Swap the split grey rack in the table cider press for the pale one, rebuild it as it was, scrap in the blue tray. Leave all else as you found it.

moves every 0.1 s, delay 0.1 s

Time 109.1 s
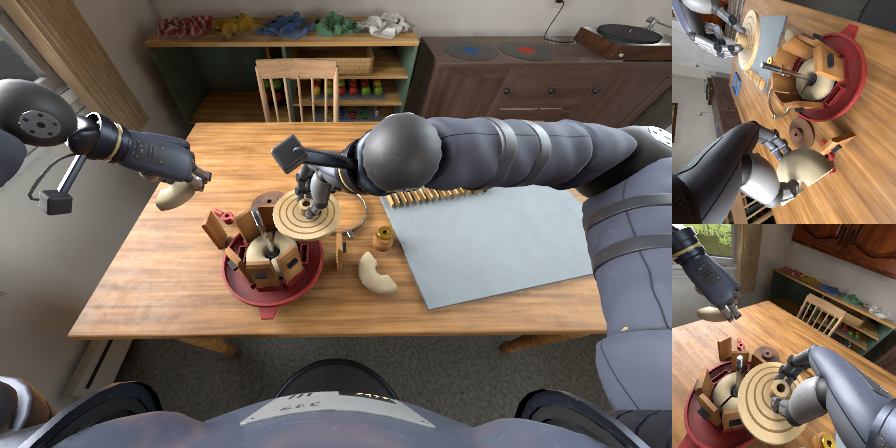C553 R487577319466594497472493596019t515528624i524563625m506562625r490543556l478541551e591550310 L422586341474584548403476491035t514481624i524430626m506432625r490457556l478459551e364556258

R461481501501516498500
R459487501501516499500e437476509
R461494501501515499500
R472505500500511499500
R483514500500506500500
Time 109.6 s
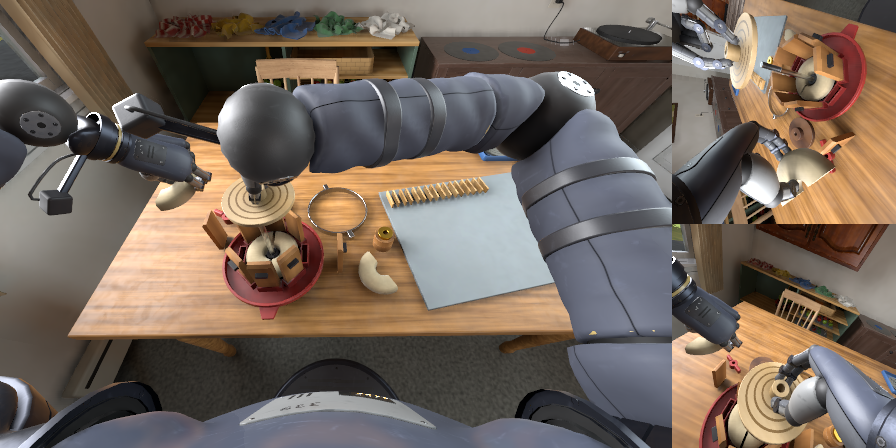C553 R466571321469595507501493600019t515528624i524563625m506562625r490543556l478541551e560538317 L422587341474584548403476491035t514481624i524430626m506432625r490457556l478459551e365556258

R493514501
R500510500500501500500
R501505499
hold
hold
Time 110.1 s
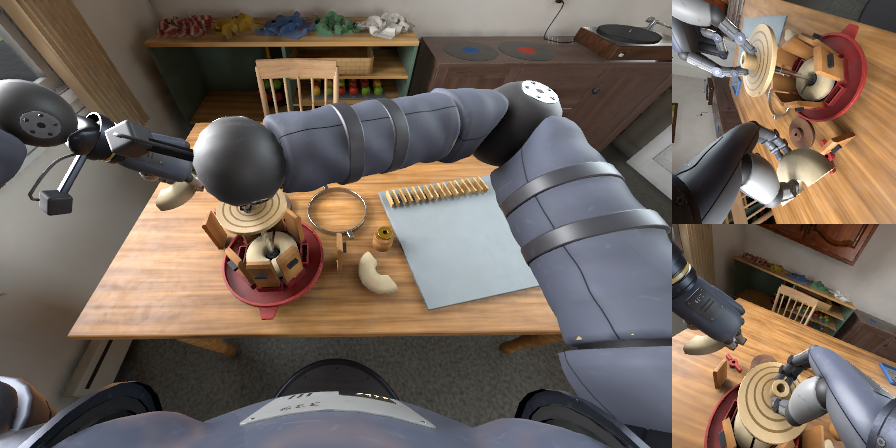C553 R463576321470595508505493600019t515528624i524563625m506562625r490543556l478541551e553540317 L422587341474584548403476491035t514481624i524430626m506432625r490457556l478459551e364556258

hold
R502500500
R502501500501499501500
R501504500
R501506500500500500500
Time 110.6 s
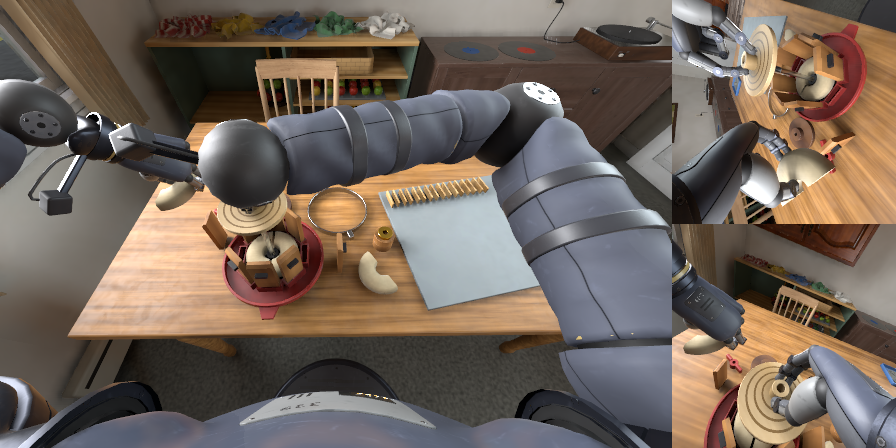C553 R463577321469595509504492600019t515528624i524563625m506562625r490543556l478541551e553541317 L422587341474584548403476491035t514481624i524430626m506432625r490457556l478459551e364556258

R501508500 Lt499487497i500507498
R500511499
R500517499t501525492i497487496m500488495
R500524500
R501530500e502515501
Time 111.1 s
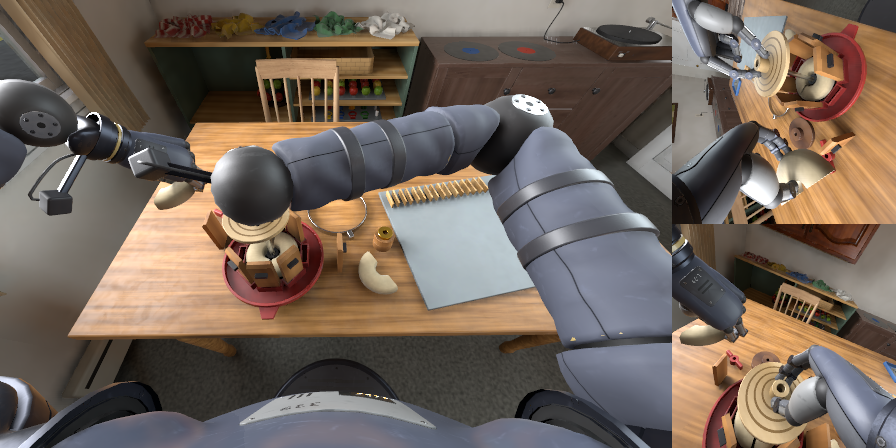C553 R463584321469595509504492600019t515528624i523563625m507562625r490543556l478541551e554544318 L422587341474584548403476491035t513481624i524431625m506432625r490457556l478459551e364556258

R501533500e500515501
R500534500e500516500
R500534499e498518499 Lt502486498m499507497
R501533499e499517499
R501531500
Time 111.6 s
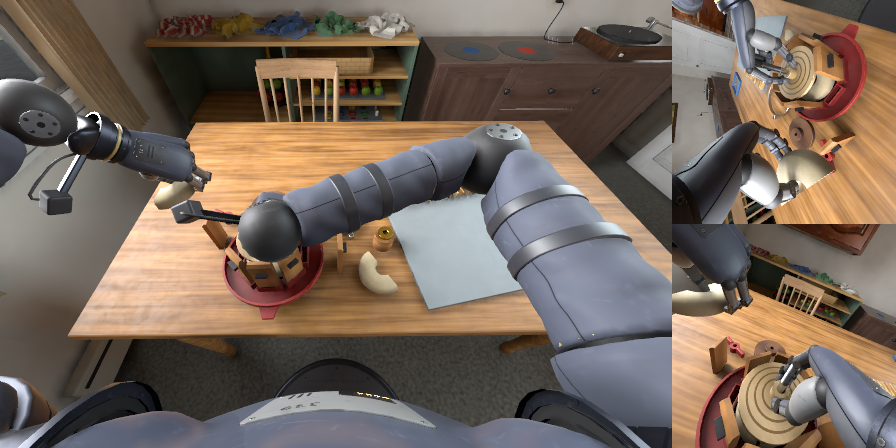C553 R464603321469595509504492600020t514528624i523562625m507562625r490543556l478541551e554554318 L422587341474584548403476491035t513482624i524431625m506432625r490457556l478459551e365557258

R500526500
R500518500
R500512499
R501508499
R500504500t503526491i499488496
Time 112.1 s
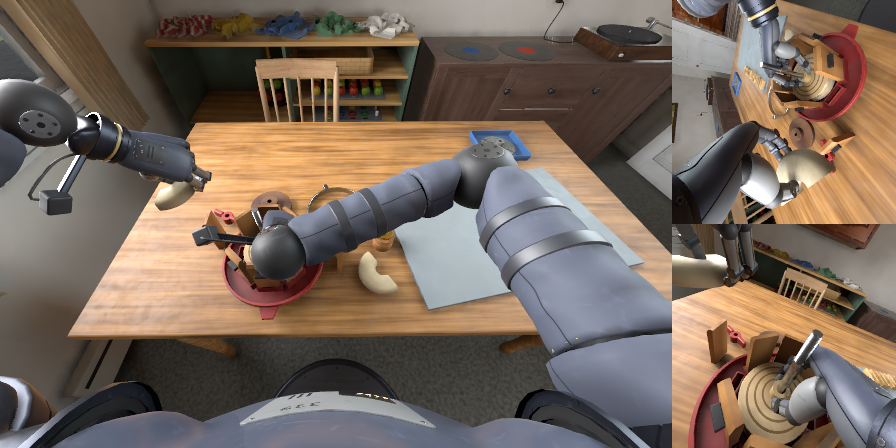C553 R463614321469595509504492600020t514528625i523562625m507562625r490543556l478541551e553561317 L422587341474584548403476491035t514482624i524431625m506432625r490457556l478459551e364556258

Lm500505498
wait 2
Rt501513496i499494498m499494497
Rt499500500i499500500m500499500
R501499500t500498500i500501500m500501500
R501497500t500498500i500503500m500503500
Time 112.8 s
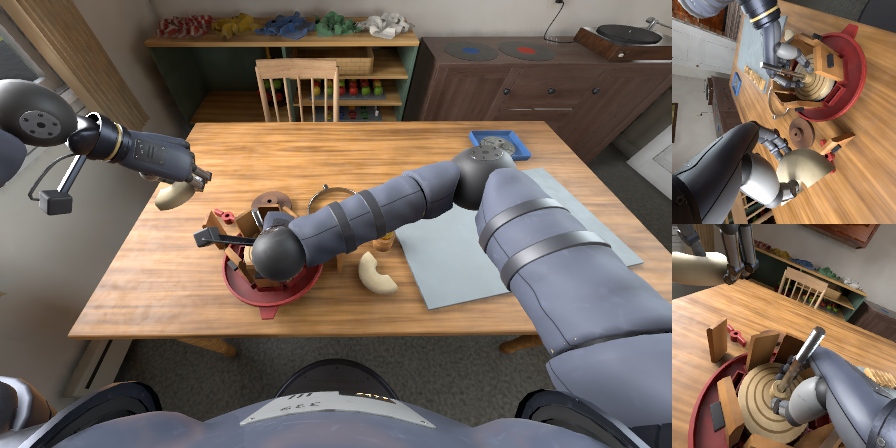C553 R463614321469595508504492600022t514526625i523563626m507563626r490543556l478541551e553561317 L422587341474584548403476491035t514481624i524431625m506432625r490457556l478459551e364556258

R500493500t500497500i500504500m500504500
R500487499t500494500i500508500m500508500r500499502l500499502
R500475499t501487500i500515500m500515500r500496503l500499504e501485502
R501463500t501490500i500512500r500499505l500499503e501477502
R505455501501498499500m499507500r500499503l501499505e507472502
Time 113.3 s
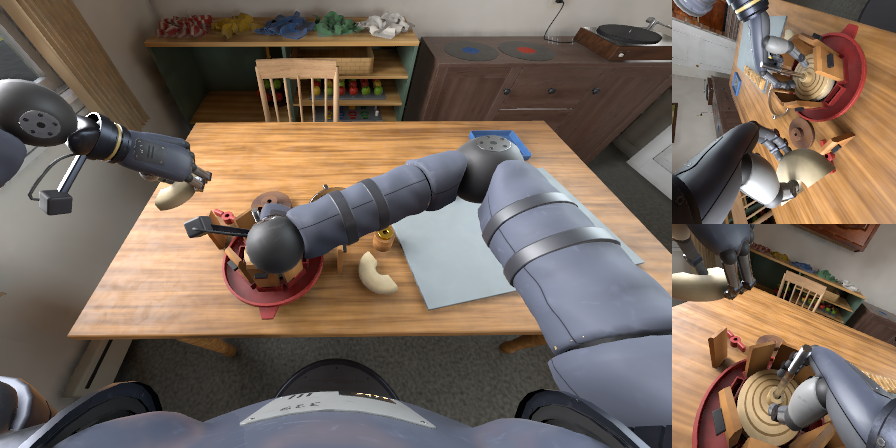C553 R464606321469595509504492600045t515516625i524576626m507576626r490541558l478540554e553558317 L422587341474584548403476491035t514481624i524431625m506432625r490457556l478459551e364556258

R510454501502494497500r500500502e513470501 Le500500500
R517462502503490496500r500501504l501499504e522474499
R523471502505486494500r500501504l500500502e533478498
R526476502505484493500r500500502e535480495
R526476502505484493500r500499501e537481493
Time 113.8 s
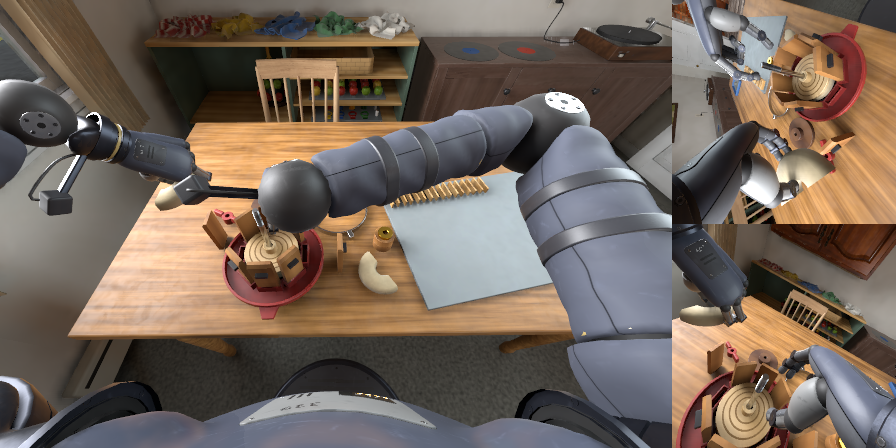C553 R472585322475596510486486598053t515513625i524580626m506580626r490541564l478539559e563544317 L422587341474584548403476491035t514481624i524431625m506432625r490457556l478459551e364556258

R526477502505484494500r500499501e538483490
R525477503505484494500
R526478503506484493500r500500501
R526477502506484493500r500500501
R525477502505484493500
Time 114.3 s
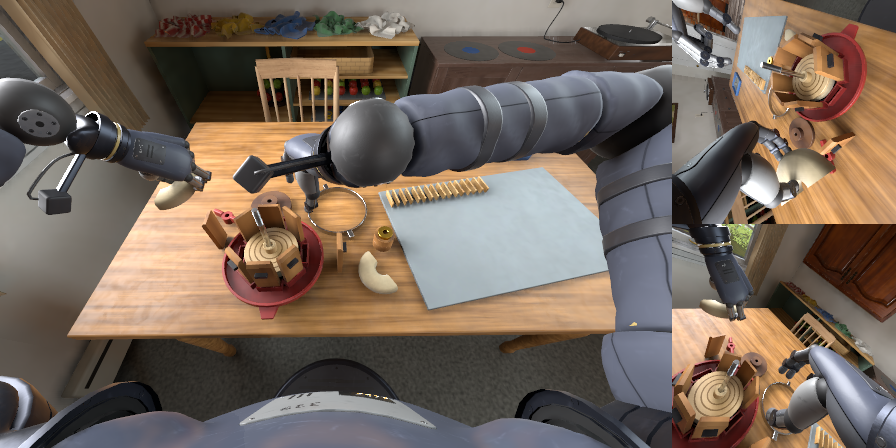C553 R487573323484598514455480587053t515513625i524580626m506580626r490540566l478539559e584534312 L422586341474584548403476491035t514481624i524431625m506432625r490457556l478459551e364556258

R525478502505484493500
R525479502505484494500
R525481502505484494500 L501499499
R523487501505484493500 L505496498
R521493499505484493500e523499483 L511491496
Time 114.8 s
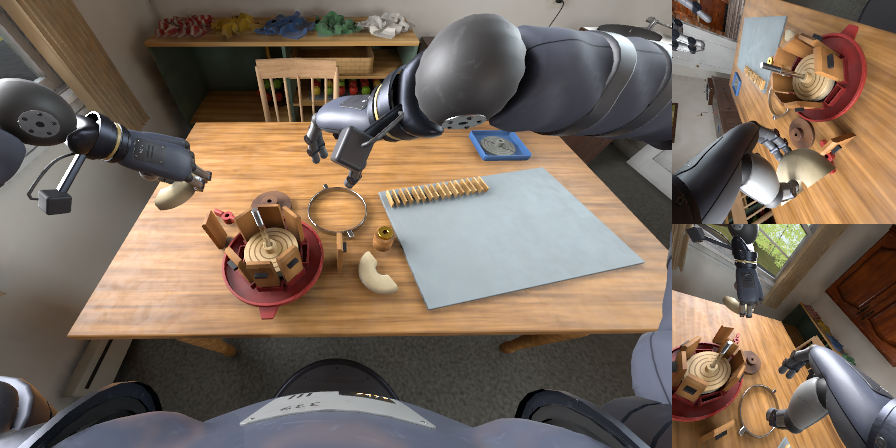C553 R501561324491598520429480567053t515513625i524580626m506580626r490540566l478539559e602531302 L422586341474584548403476491035t514481624i524431625m506432625r490457556l478459551e364556258

R518501498506484493500 L522483491
R516509497506484493500 L532476487
R513517495505484493500 L540475485
R510524493505484493500 L545476483
R508529493505484493500 L547481481
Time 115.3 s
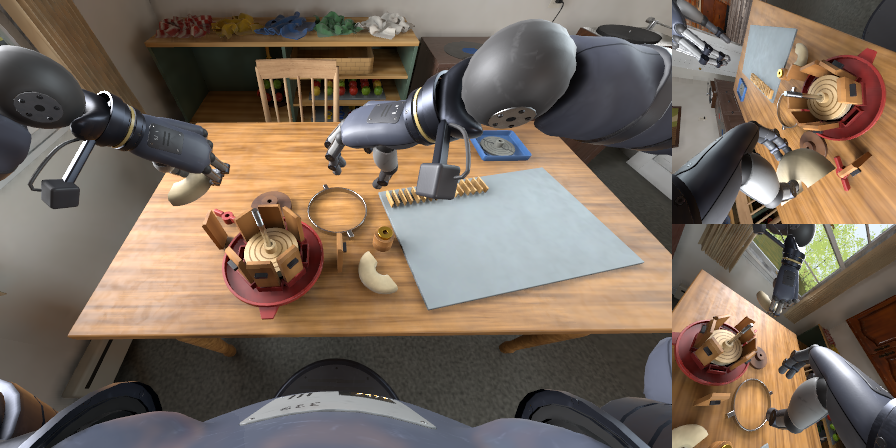C553 R510566323497596528410485540053t515513625i524580626m506580626r490540566l478539559e612534295 L438576335474584548403476491035t514481624i524431625m506432625r490457556l478459551e368557268

R506532492505483493500 L549486481499499500500e522495542
R506533491505484494500 L550492480t502486498
R506533491505484494500 L550497480
R506532492506484493500e505511496 L547504481
R506532492506484493500 L541511484
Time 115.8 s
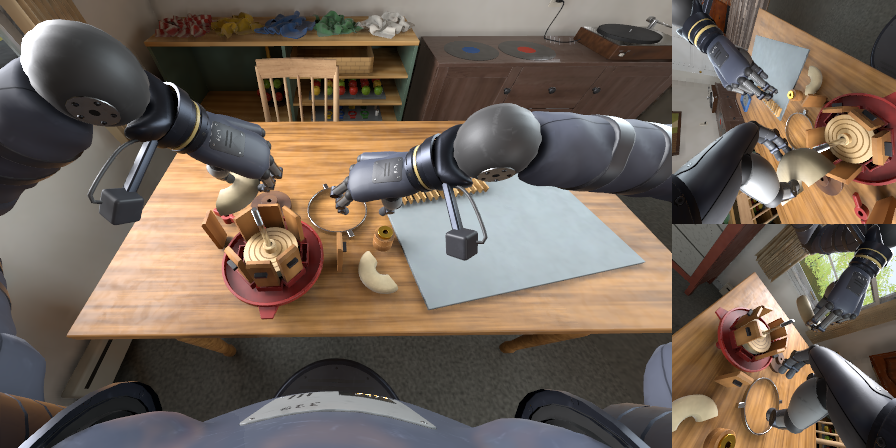C553 R513583319499593537401495509053t515513625i524580626m506580626r490540566l478539559e616543292 L465570324474584548404475490035t515481624i524430625m506432625r490457556l478459551e382555291

R506532492505484493500 L526525489
R506533491505484493500 L511537495
R505532492505484494500 L502537498
R505532492505484494500 L500531499
R506533492506484493500 L500521499
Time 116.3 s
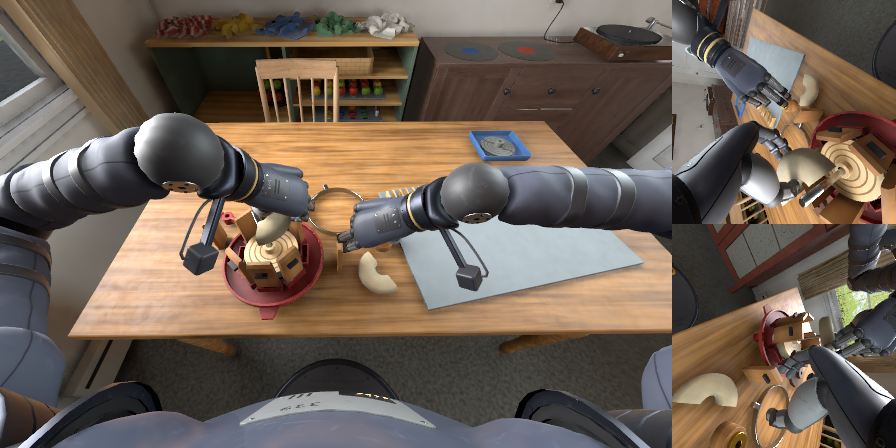C553 R516601315497589546403508479053t515513625i524580626m506580626r490540566l478539559e619551289 L475587320474584547404476490035t515481624i525430625m506432625r490457556l478459551e390562298

R507534491506484493500 L500512500
R506534492505485494500e499508500 L500505500
R505533493504487494500e499509501
R504531495503491496500e499512500
R503528497502495498500
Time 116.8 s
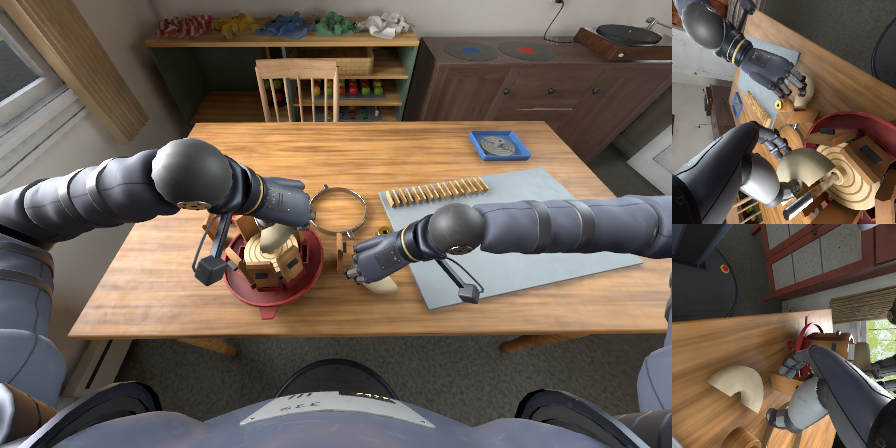C553 R519620311494584553414523455053t515513625i524580626m506580626r490540566l478539559e619557289 L475592320474584547403476490035t515481624i525430625m506432625r490457556l478459551e389566296

R501519498
R500511499500499500500
R500505500
hold
L500500500
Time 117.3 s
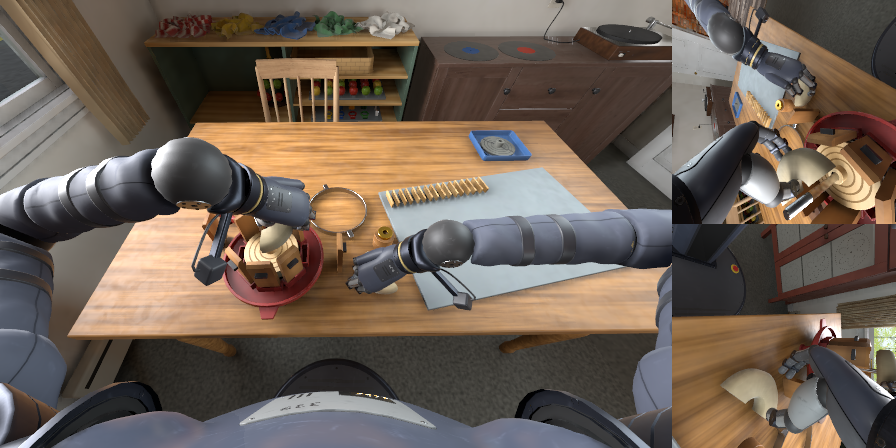C553 R520627310493584554416524452053t515513625i524580626m506580626r490540566l478539559e618562289 L475592320474584547403476490035t515481624i525430625m506432625r490457556l478459551e389566296

R500500500
Lt500486497m500505499
hold
R500502499 L499502500
R501506498500501499500 L497506500
R502511498 L497512500
R501515499 L498518500
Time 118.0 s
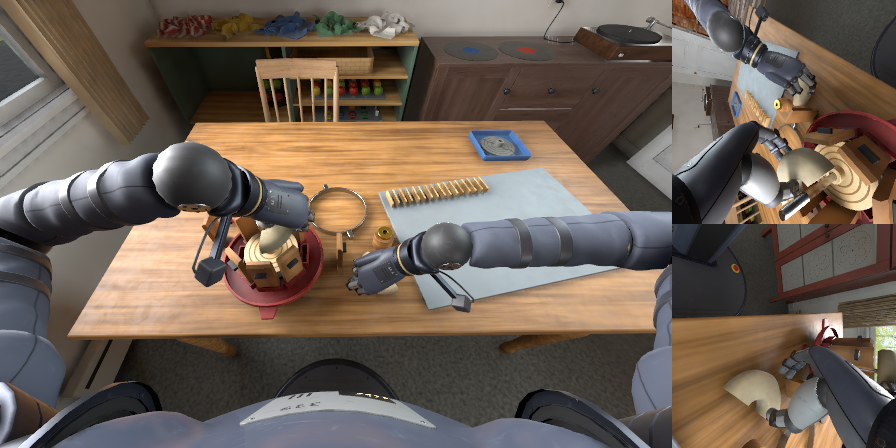C553 R520629310494584554415525453053t515513625i524580626m506580626r490540566l478539559e618562289 L474594321474584547403476490035t514481624i525430625m506431625r490457556l478459551e388567295

R501515499 L499521499
R500511500 L500521499
R500506500 L500520499
L500518500
L499516500
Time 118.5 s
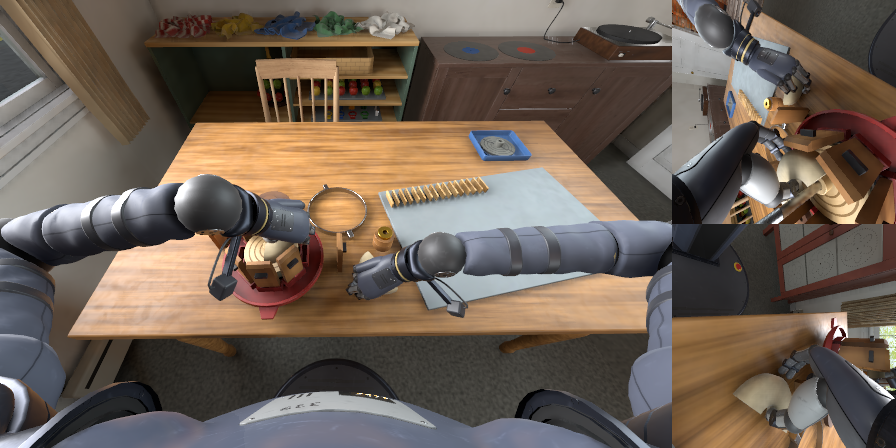C553 R520635310494584554415525453052t515513625i523579625m506580626r490540566l478539559e618566288 L474605320474584547404476490035t514481624i525430625m506431625r490457556l478459551e386573292

R500501500499501500500 L500514500
Ri501501500 L499511500
R501501500500500500500t500501500i501502500 L499508500
L499505500
hold
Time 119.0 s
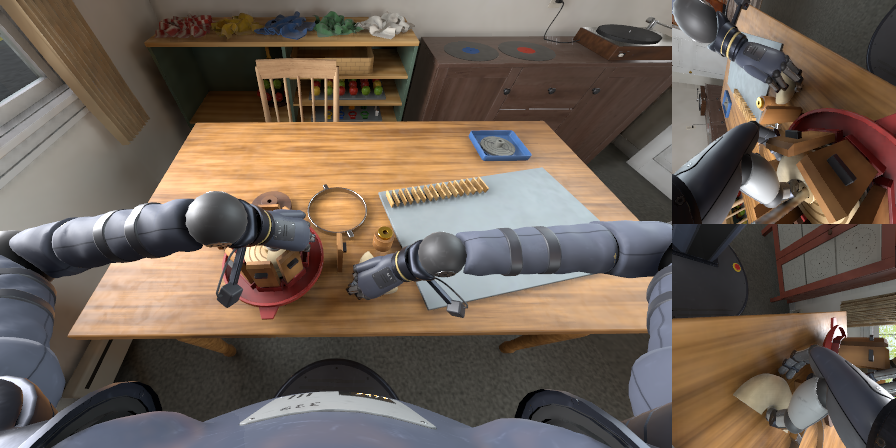C553 R520635310494584554415524453052t515513625i523580625m506580626r490540566l478539559e618566288 L474612320474584547403476490035t514481624i525430625m506431625r490457556l478459551e385576289

hold
Ri501502500
hold
Rt500505500i501496500m500494500 Lt501493499i499504499m500503499
Lt499500500i500501500m500501500
Rt500500499i500495500m500494499 Lt500501500i500498500m500498500
R500500500i500495500m500494499 L500500500t500503500i500497500m500497500
Rt500498500i500495500m500494500 Lt500504500i500496500m500496500
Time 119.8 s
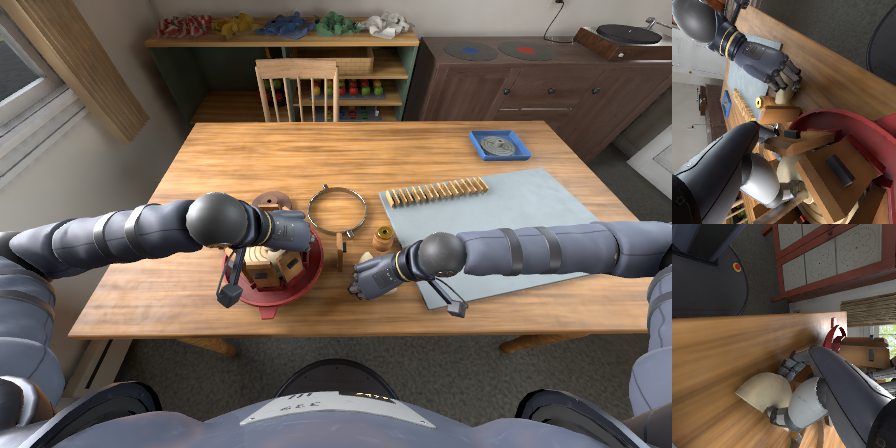C553 R520635310494584554415524453045t515516624i524576625m506574626r490540566l478539559e618566288 L474612321474584547403476490038t514482624i525429626m506430626r490457556l478459551e385576289

Ri500495500 Lt500505500
Ri500495500m500501500
Ri500495500 Lt500506500
Rt500504500i500499500m500498499 Lt500507500
Rt501510499i499498499m500494499r500500499l501500499
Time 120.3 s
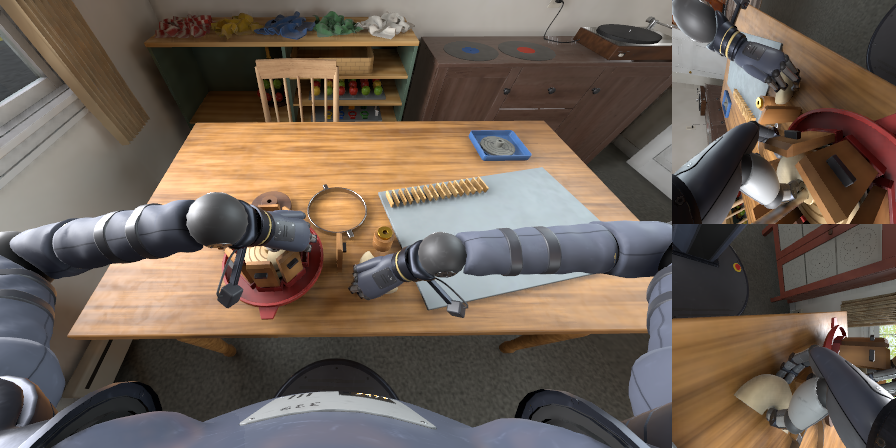C553 R520635310494584554415524453043t515513624i524569626m506571625r490540566l478539559e618566288 L474612321474584547403476490042t514482624i525425626m506426626r490457556l478459551e385576289

Rt501513499i499497499m500493499r500500497l501500497 Lt499508500
Rt501510499m500496499 Lt499508500
R499497499t501510499i500495499m500495499r500500497l501500497 L499497499t499509500
R499491499m500495498r500500497 L501491500
R500480500t500511499i499493499m499493498r500500497l500500498 L503480500t499510500
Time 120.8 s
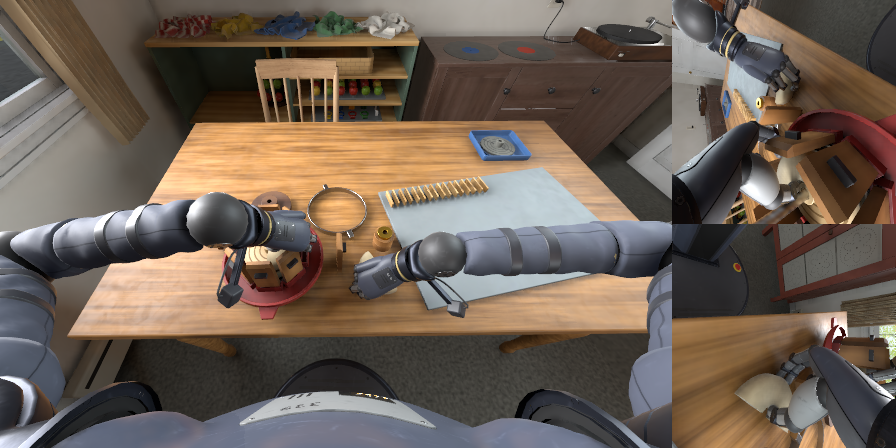C553 R520635310494584554415524453038t515516624i524570625m507568625r490540563l479540556e618566288 L474611320474584547403476490043t514484624i525425626m506426626r490457556l478459551e385576289

R500467501500501500500t500511498r500500497l500500498 L505467500
R500457500500503500500t500509498i500494499m500495499r500500497l500500498 L504459504
R500452500500505500500t500507499i500496500m500495500l500501498 L501455510499500499500
R499451500500505499500t499498502i501501501m501501502r500500507l500499506e501473503 L497462521496500498500t499502500
R499469500t499498502i501499501m500499502l500499507e499480503 L496481519t499501500
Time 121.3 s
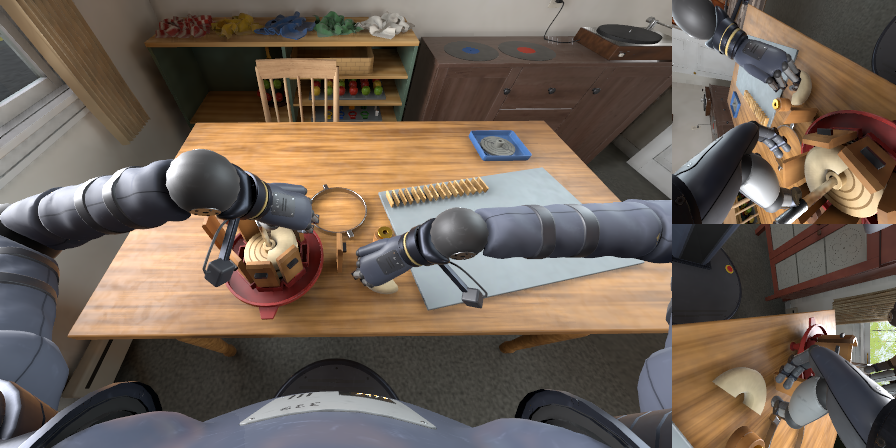C553 R520616310496584554413524457016t516530622i523561624m506560623r490540559l479540553e619556288 L476593322475584547403476490050t514491624i525425626m506426626r490457556l478459551e389568296

R498490500500501500500t500501501i500498500m500498501 L497496509498500499500t500499500i500498500m500498500r500500501l500500501
Rt500505500i500496500m500496500 L499500501t501493501m500497500r500502504
Rt500506500i500496500m500495500 Lt501492501i499499500r500503505l501502505
Ri500496500m500495500 Lt501494500r500502506l500501503
R500500500t500504500i500496500m500495500 L500500500l501503504
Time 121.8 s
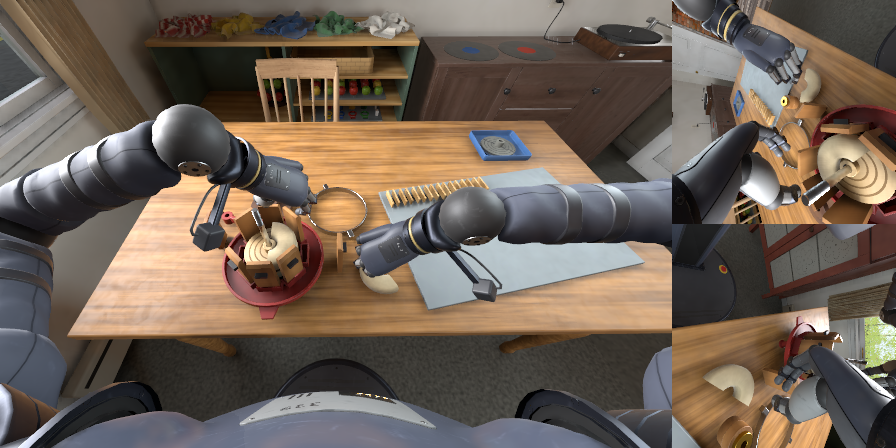C553 R520608310498584554412524459011t515532624i524559625m506556625r490540566l479539560e619551289 L475588327476586544403477491048t514486625i524423626m506423626r490459559l478459553e389565297

Rt500504500i500496500m500496500 Ll501502503
Rt500504500i500496500 Lr500500502
Rt500501500i500499500m500504500 Lr500500502
R500504500t500491500i500513500m500515500 Lr500500502l500499501
R500511500500499500500t500482500i500517500m500523500 Lr500500502
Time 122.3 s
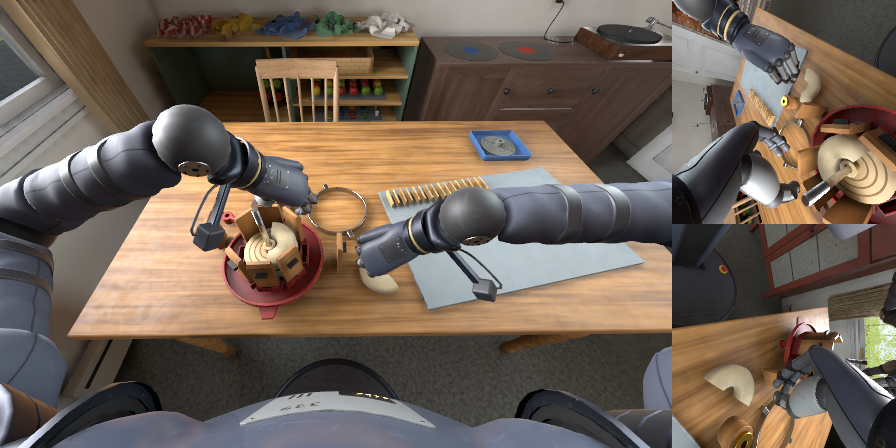C553 R520608310498584554412524459000t515537624i524553625m506552625r490540566l479539560e619551289 L475588327476586544403477491045t515483624i524423626m506423626r490460564l479462558e389565297

R500522500500497500500t500478500i500519500m500522500 Ll500499501
R501532500500497500500i500517500m500515500
R501535500500497500500i500511500 Ll500500501
R500531500m500503500
R500522500
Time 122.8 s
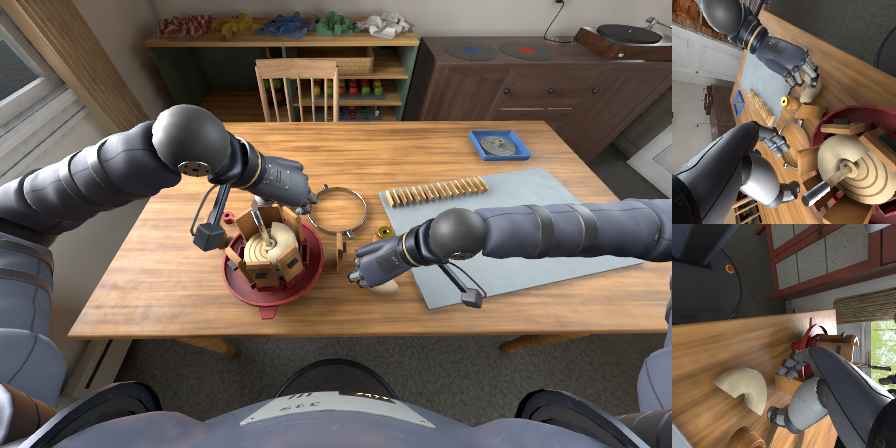C553 R520621310496584554414524455050t515514624i524579625m506579625r490540566l479539560e619559288 L475588327476586544403477491045t515483624i524423626m506423626r490460566l479461559e389565297

R500514500
R501507499
hold
R500500500
hold
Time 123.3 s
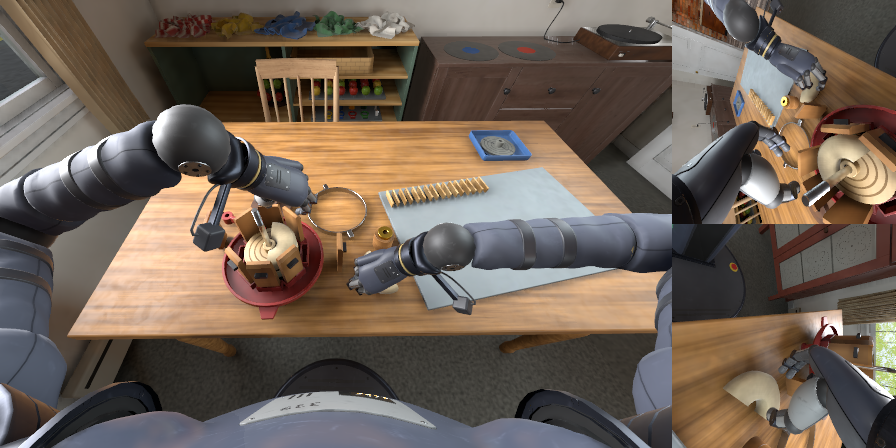C553 R521628310496584554414525455052t515513624i524580625m506580625r490540566l479539560e619563288 L475588327476586544403477491045t515483624i524423626m506423626r490460566l479461560e389565297

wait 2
R501504500500499501500
R501509500
R501513501
R500515501
R500513500
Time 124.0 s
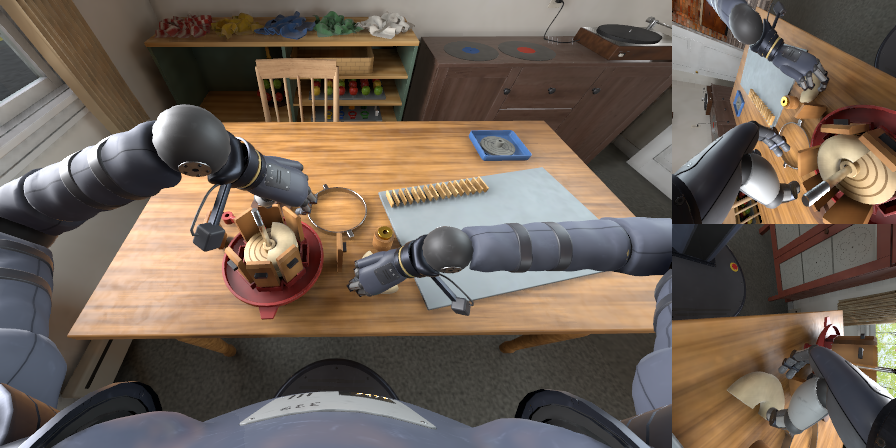C553 R521631310494584554414524454052t515513624i524580625m506580625r490540566l479539560e619565287 L475588327476586544403477491045t515483624i524423626m506423626r490460566l479461560e389565297

R500508499
hold
R501502500
hold
hold
Rt500506500i501496500m500495500 Lt500495500i500505500m500506500
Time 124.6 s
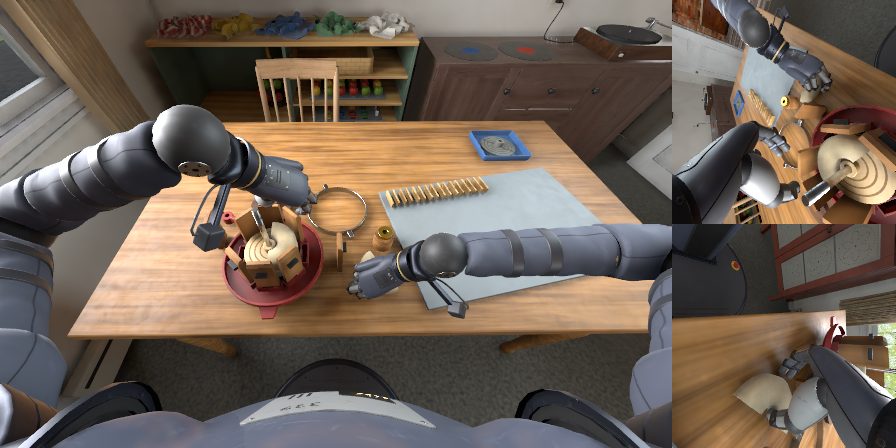C553 R521635310494584554414523454052t515513624i523579625m506580625r490540566l479539560e618567287 L475588327476586544403477491045t515483624i524423626m506423626r490460566l479461560e389565297

hold
Rt500501500i500496500m500495500 Li500506500m500506500
Ri500496500m500495500 Lt500496500
Ri500496500m500495500 Lm500503499
Ri500496500m500495500 Lm500501500
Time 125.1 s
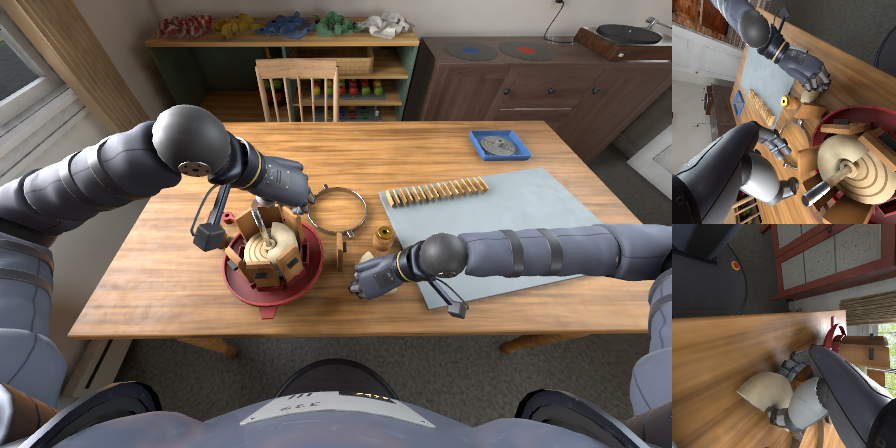C553 R521635310494584554414523454044t515515624i523574625m506573625r490540566l479539560e618567287 L475588327476586544403477491032t515477624i524430626m506430626r490460566l479461560e389565297

Ri500496500m500495500 Lt500497499i500502499m500502499
Ri500496500m500500499 Lt500499500i500501500m500499500
Rt500504500i500501500m500499499 Lm500499500
Rt501510499i500499500m500497499r500500498l500500499 Li500499500
Rt501516498i500497499m500494499r500500497l501500497
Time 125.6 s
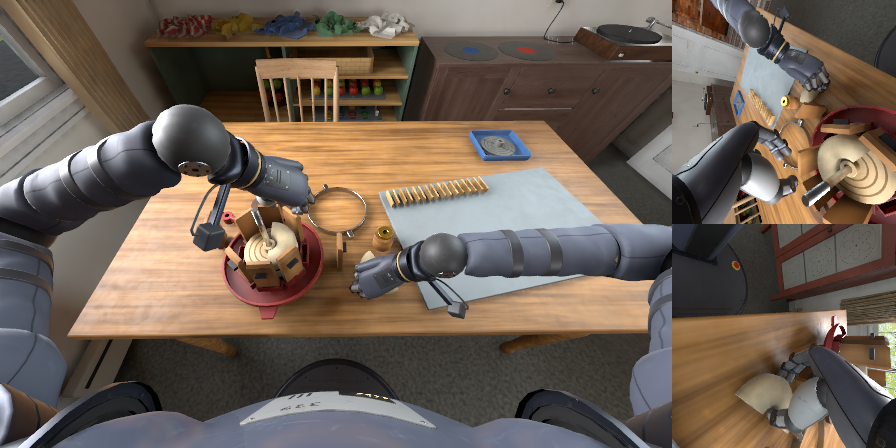C553 R521636310494584554414524454041t515514624i523571625m506570625r490540566l479539560e618567287 L475588327476586544403477491029t515475624i524431625m506431625r490460566l479461560e389565297

Rt501516498i500494499m500493498
R499496500t501515498i499493499m500492498r500500497l501501497 L497500501499500500500
R499491500t501512498r500500497l501500497 L491500502498500499500
R500480500t500509498i499495499m499493498 L481500505496500497500
R500467500500501500500t500510499i500495499r500500497l500500498e503481501 L469499508493500496500
